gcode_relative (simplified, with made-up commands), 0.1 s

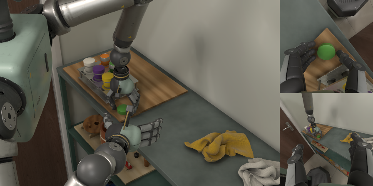R 386 -44 317, 15 94 -30, 97 -19 -13, 126, tips 0 -75 145, 23 74 147, 0 74 147, -23 74 147. L 309 406 28, 0 0 -100, -99 17 0, 59, tips 0 38 145, 23 -38 147, 0 -39 147, -23 -38 147. Base. Camera 481 -1030 1122, -6 81 -58, 100 6 -2

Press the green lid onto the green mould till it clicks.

T2 G91 G1 X0.0 Y0.0 Z0.0 A0.0 B0.0 C0.0 S56.9
T2 M100 (thumb) 0.0 5.5 0.0
T2 M100 (index) 0.0 -2.3 -1.0
T2 M100 (ring) 0.0 -1.2 0.0
